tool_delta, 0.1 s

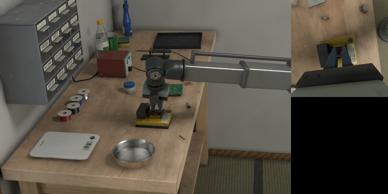R -7 868 1683, 0 91 40, 97 10 -22, 18. Camera 932, -3 44 90, 100 6 0

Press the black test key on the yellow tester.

R518516492496499498500
